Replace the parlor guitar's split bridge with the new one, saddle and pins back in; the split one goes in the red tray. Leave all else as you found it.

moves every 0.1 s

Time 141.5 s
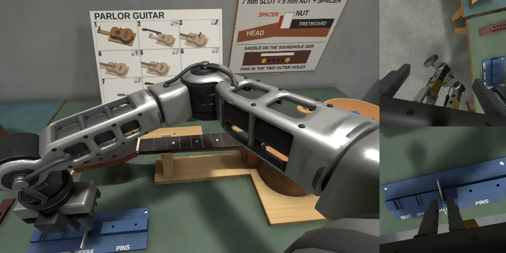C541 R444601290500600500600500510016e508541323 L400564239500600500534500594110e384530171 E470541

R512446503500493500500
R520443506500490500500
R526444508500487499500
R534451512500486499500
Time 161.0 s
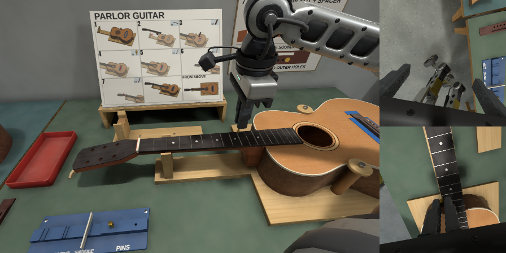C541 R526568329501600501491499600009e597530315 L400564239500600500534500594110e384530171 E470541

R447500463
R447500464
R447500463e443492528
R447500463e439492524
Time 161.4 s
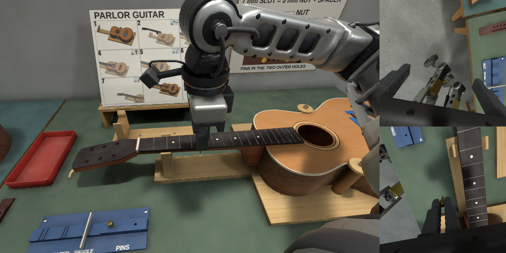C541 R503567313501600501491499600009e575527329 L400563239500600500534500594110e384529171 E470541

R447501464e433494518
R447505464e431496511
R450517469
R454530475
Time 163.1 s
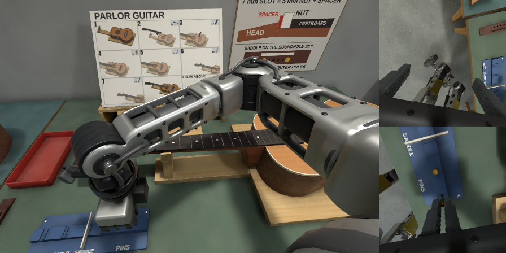C541 R470601293500600500491500600009e531543332 L400564239500600500534500594110e384530171 E470541

R501505499
R501504500
R501503500
R500502500
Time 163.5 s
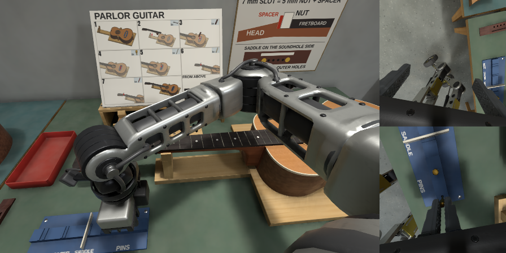C541 R470603293500600500491500600009e531544332 L400564239500600500534500594110e384530171 E470541

R500501500
hold
hold
R500505500
R500509500
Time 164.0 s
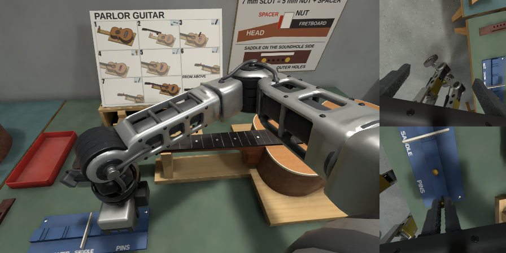C541 R470604293500600500491500600009e531544332 L400564239500600500534500594110e384530171 E470541

R500509500
R500506500
R500503500
hold
hold
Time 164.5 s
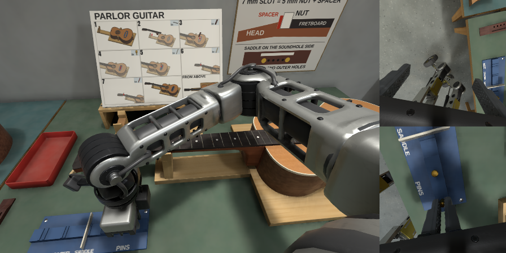C541 R470607293500600500491500600009e531546331 L400564239500600500534500594110e384530171 E470541

R500502500500500500516
hold
hold
R500499500
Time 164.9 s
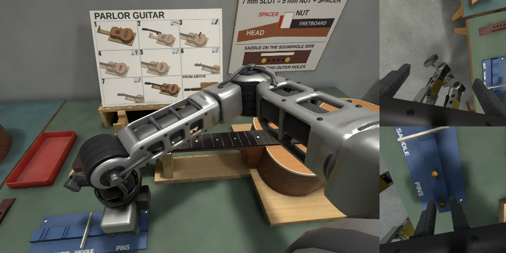C541 R470607293500600500491500600025e531546331 L400564239500600500534500594110e384530171 E470541

R500489500
R501472501500501500500
R505456502500504500520
R513446504500508499500
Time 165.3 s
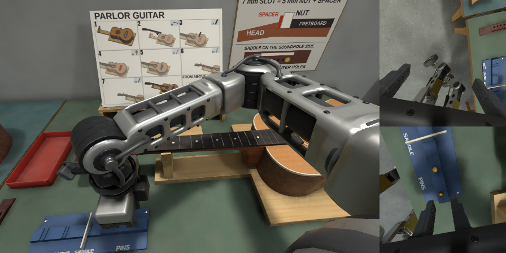C541 R471596294500600500493500600042e532541332 L400564239500600500534500594110e384530171 E470541

R521443508500512499500e518467505
R528445511500515498500e527467505 Le500499499
R536453517499516498500
R545466524499517498500
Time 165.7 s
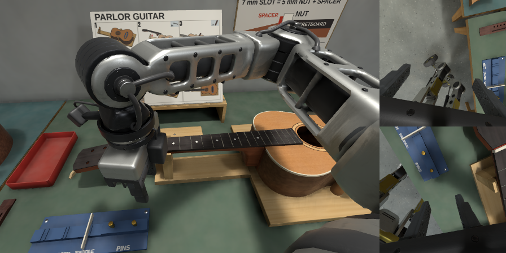C541 R483573299501600500514500599045e544528334 L400565239500600500534500594110e384530171 E470541

R551480531499518498500
R553492535499517498500
R554499535499516498500
R556501533500516498500
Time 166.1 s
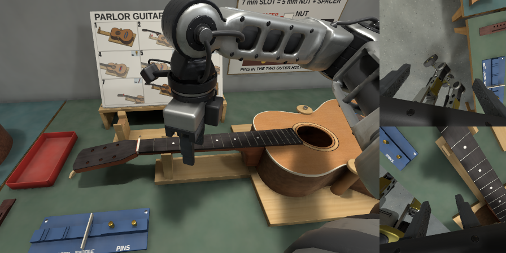C541 R505568313503600498538501592045e572528330 L400565239500600500534500594110e384530171 E470541

R557501532500516498500
R558501529499516498500
R560501525499516498500
R561500521499516498500
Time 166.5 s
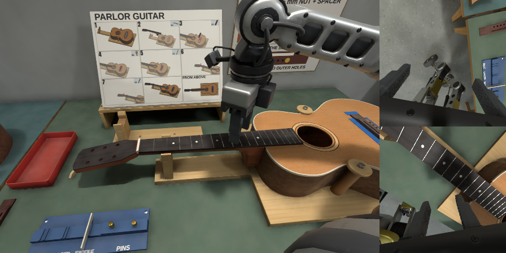C541 R530568325504600496559501580045e597530315 L400565239500600500534500594110e384530171 E470541

R562500518499515498500
R562500515499515498500
R563500513499516499500e529502457
R563500512499516499500e523504461
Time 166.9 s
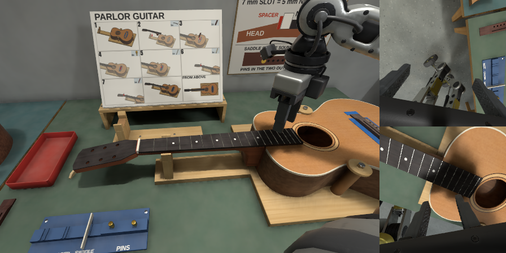C541 R558568332504600493577501564045e613530295 L400564239500600500534500594110e384530171 E470541

R563500512499515499500
R563500512499515498500
R563501511499516498500e508494474 L500500500
R562500511499516499500e505484479
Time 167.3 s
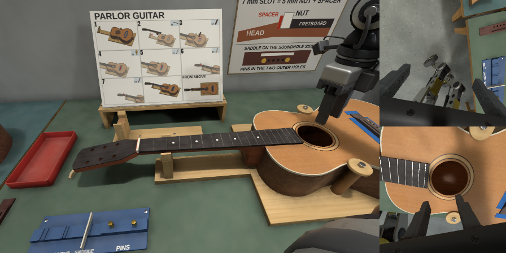C541 R585568337503599490590502544045e618530281 L400564239500600500534500594110e384530171 E470541

R562500512499515499500e503478484
R562500512499515498500e500476491
R562500513499515498500e498483500
R560501513499515498500e497495507
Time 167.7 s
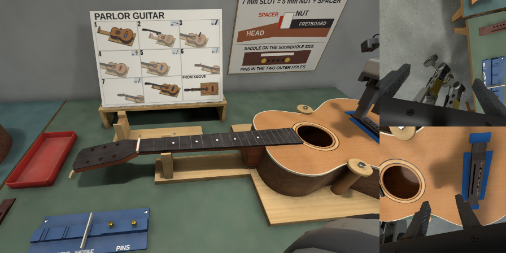C541 R612568341502599487597501522045e619521277 L400564239500600500534500594110e384530171 E470541

R549509511500512499500
R533521507500508499500
R518527505500504499500
R506524503
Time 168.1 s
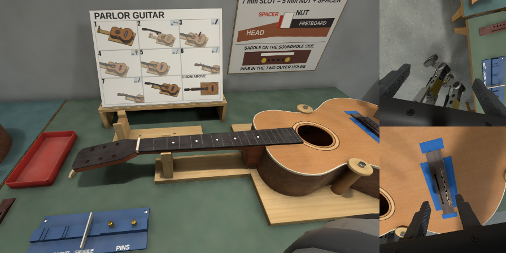C541 R628575344501599486600501509045e618521281 L400564239500600500534500594110e384529171 E470541

R500516501
R499507500
hold
hold
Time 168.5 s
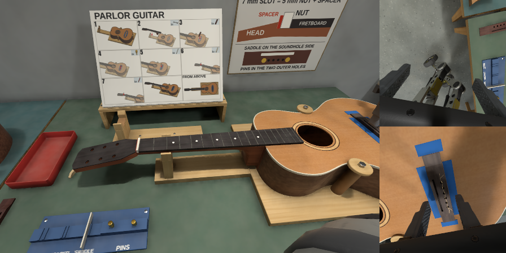C541 R628579345501599486600500509045e618522281 L400564239500600500534500594110e384529171 E470541

R499506501
R499513502
R499514502
R500510502
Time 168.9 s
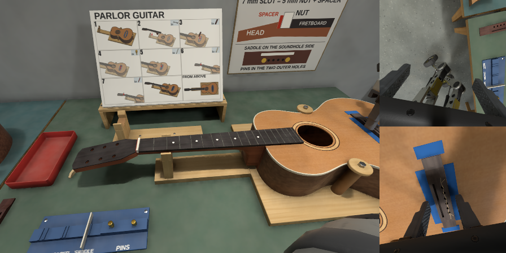C541 R628583345501599486600500509045e618522281 L400564239500600500534500594110e384529171 E470541

R500506501
hold
hold
R500499500500501500460
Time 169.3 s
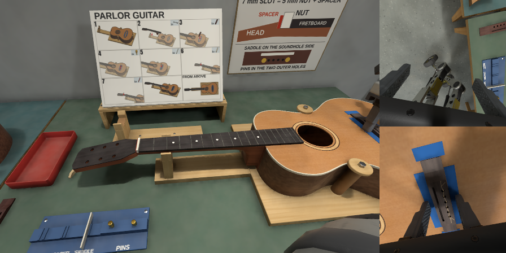C541 R628584345501599486600500509045e618522282 L400564239500600500534500594110e384529171 E470541

R500500500500501500460
R500500500500500500467
hold
R500499500
R500494500
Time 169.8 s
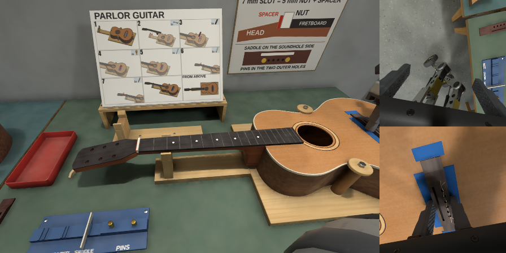C541 R628584345501599486600500509027e618522282 L400564239500600500534500594110e384529171 E470541

R500489500
R500484500
R500482500
R500488500
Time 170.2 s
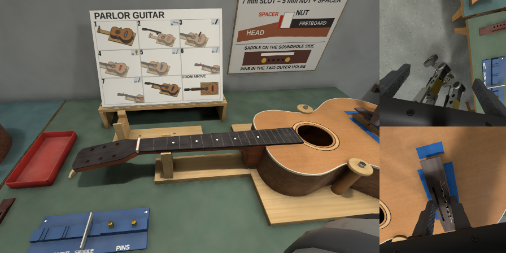C541 R628578345501599486600500509027e618521281 L400564239500600500534500594110e384529171 E470541

hold
hold
R500500500
R500497500
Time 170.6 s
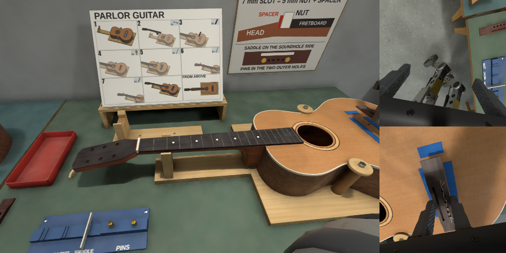C541 R628577345501599486600500509027e618521282 L400564239500600500534500594110e384529171 E470541

R496483499500497500500
R491471498500493500500e501501497
R480477495500484500500
R469490493500476500500
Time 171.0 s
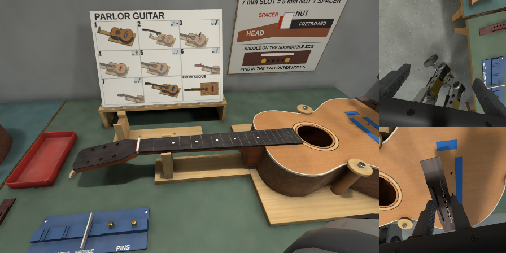C541 R622568344504599487597500526027e618521280 L400564239500600500534500594110e384530171 E470541

R465498492500473500500
R464499492500473500500
R464500492499472500500
R464500492499472501500
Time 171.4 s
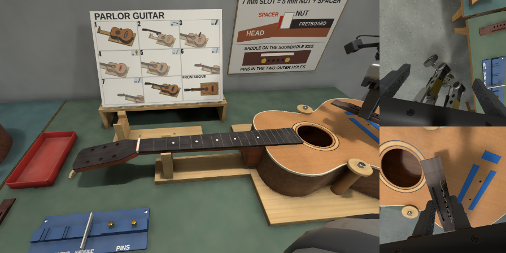C541 R606568340510599489577499563027e619520277 L400564239500600500534500594110e384530171 E470541

R464501492499472501500
R464500493500473501500e500505503
R463500493500473500500
R463500493500472500500
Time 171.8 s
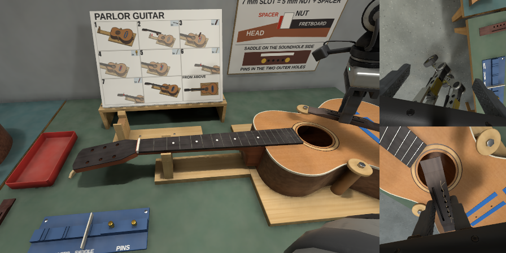C541 R590568337513599494545499589027e619521278 L400564239500600500534500594110e384530171 E470541

R464500493499472500500
R464500493499473501500
R464501493500473501500
R465501493500474501500
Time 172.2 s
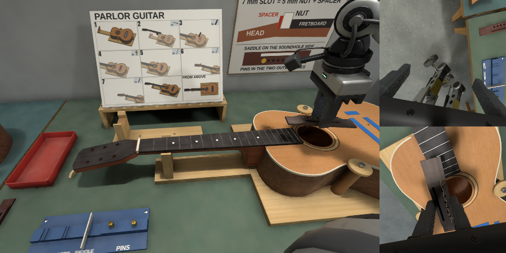C541 R575568334514599500504500600027e617523283 L400564239500600500534500594110e384530171 E470541

R469500494500477500500
R475500495499481500500
R486500497499489500500
R495500499
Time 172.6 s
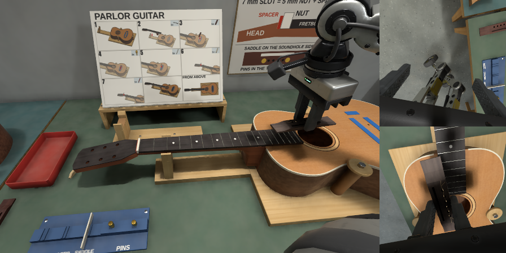C541 R566568332514599502481500598027e615525289 L400564239500600500534500594110e384530171 E470541

hold
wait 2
B500500506
B500500516
B500500528
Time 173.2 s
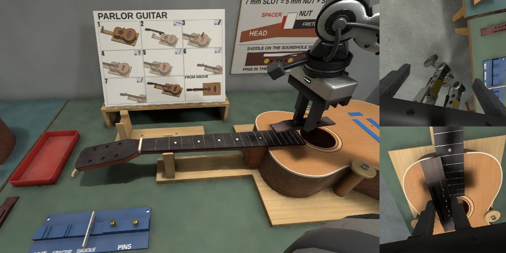C541 R566568332514599502482500598027e615525289 L400564239500600500534500594110e384530171 E470541

B500500538
R499500500 L500500499 B500500548
B500500557
B500500565
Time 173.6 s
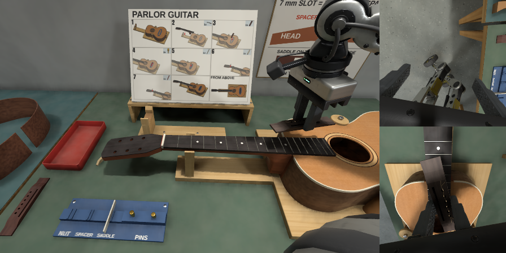C541 R565568332514599502482500598027e615525289 L400564238500600500534500594110e384530171 E470541

B500500571
B500500575
R499499500 L500500499 B500500577
R499499500501499500500 B500500577
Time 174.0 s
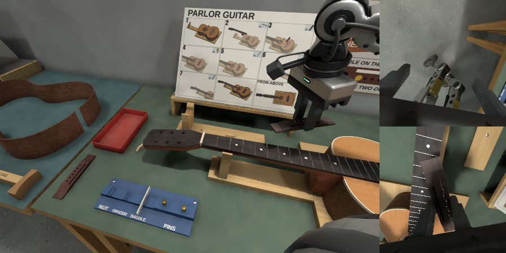C541 R565568332514599502482501598027e615525289 L400564238500600500534500594110e384530171 E470541

B500500577
B500500574
B500500570
B500500563
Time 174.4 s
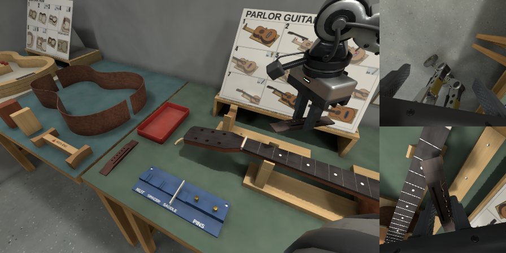C541 R565568332514599503481500598027e615525289 L400564238500600500534500594110e384530171 E470541

R501500500 B500500556
L500500501 B500500547
B500500538
B500500527
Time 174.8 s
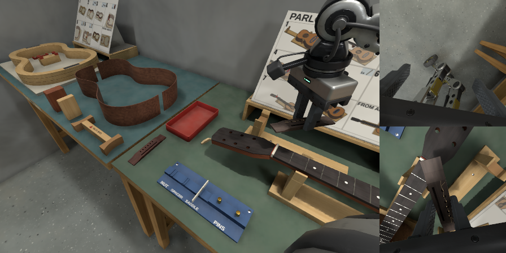C541 R565568333514599503481500598027e615525289 L400564239500600500534500594110e384530171 E470541

R501500500500501501500 B500500515
L500500501
R501500499
hold
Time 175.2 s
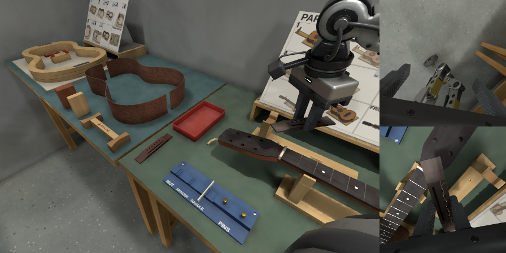C541 R566568332513599503482500598027e616525288 L400564239500600500534500594110e384530171 E470541

R500500500
hold
hold
R488501512500496500500
R475502525500492500500
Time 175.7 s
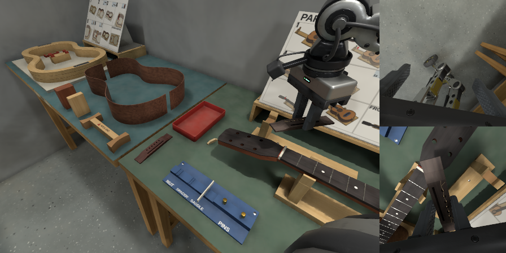C541 R564568334513599503480499598027e614526291 L400564239500600500534500594110e384530172 E470541

R466504535500488500500
R461505540500486500500
R458505542500486500500
R457504543501486500500
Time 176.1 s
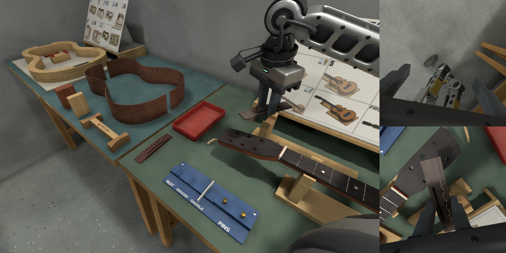C541 R548570351512599505461501592027e600535312 L400564239500600500534500594110e384530171 E470541

R458504543501486500500e458506535
R458504543501486500500e458497530
R458504543501485500500e457495526
R458506543501485500500e454495523
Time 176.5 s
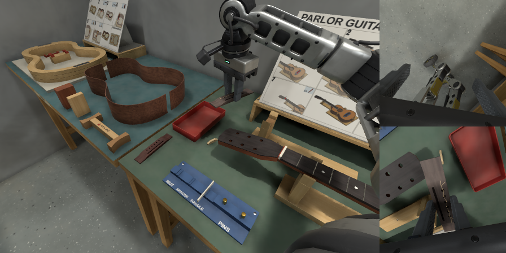C541 R529572369511599507443501582027e581537326 L400564239500600500534500594110e384530171 E470541

R460512542501485501500e455500518
R462520539501485501500
R468531533501487500500
R476538526502489500500
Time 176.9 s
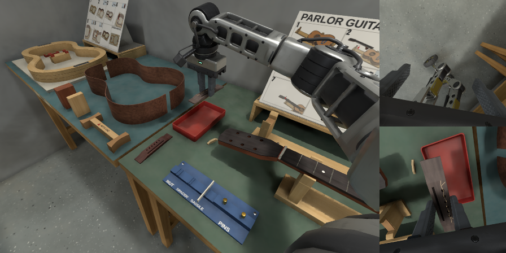C541 R513580386509599509427501568027e561538333 L400564239500600500534500594110e384530171 E470541

R486539516501493501500
R495535507501497501500
R499527503
R500518501
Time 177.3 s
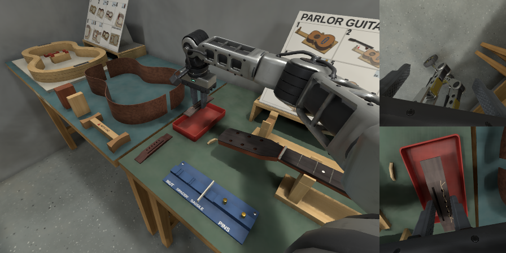C541 R509595390508599510422500563027e555543333 L400564239500600500534500594110e384530171 E470541

R500509500
hold
hold
R502513499500501500500
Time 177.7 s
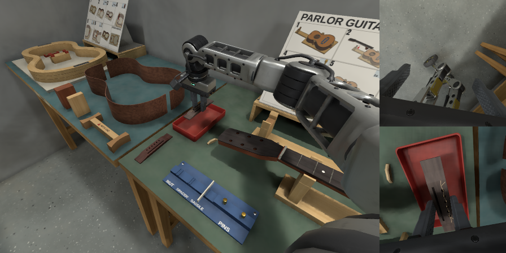C541 R509598390508599511422500563027e556544333 L400564239500600500534500594110e384530171 E470541

R503525498500502500500
R503529498
R501526499
R500521500
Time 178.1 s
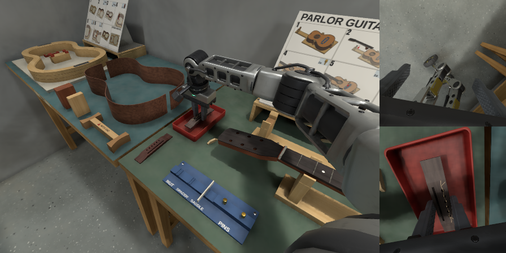C541 R510609389508599510424500565027e556549332 L400564239500600500534500594110e384530171 E470541

R500514500
R500507500
hold
hold
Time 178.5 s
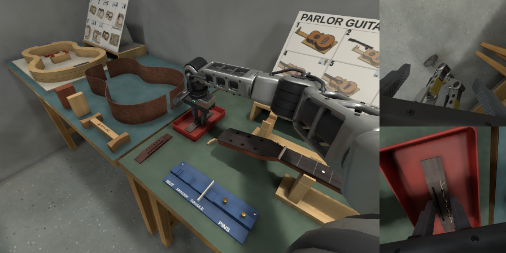C541 R510613389508599511424499564027e555550332 L400564239500600500534500594110e384530171 E470541

R500501500500500500517
hold
hold
hold
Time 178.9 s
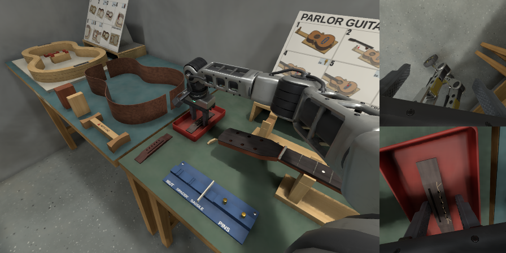C541 R510613389508599511424500564044e555550332 L400564239500600500534500594110e384530171 E470541

R500491500
R500475500
R493464494499500500516
R481463484498500501500
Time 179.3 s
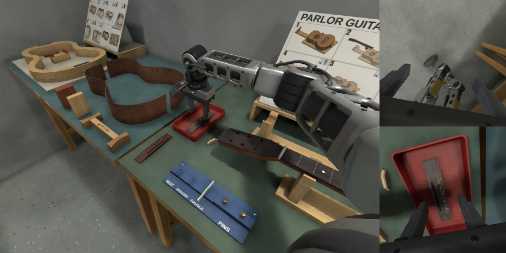C541 R508602387508599510424500564060e556547332 L400564239500600500534500594110e384530171 E470541

R469472474497499502500
R460486466497499502500
R455496462496498502500
R454498461496498503500
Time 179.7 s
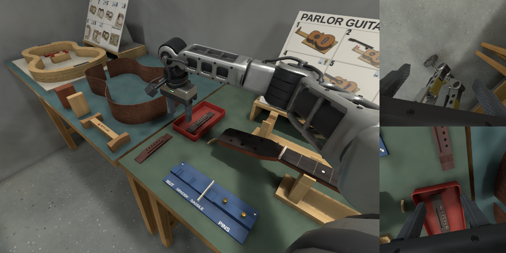C541 R490596373505600505422500563060e551545333 L400564239500600500534500594110e384530171 E470541

R456498462496499503500
R458499464497499503500
R464502469497498502500
R472507476497498502500
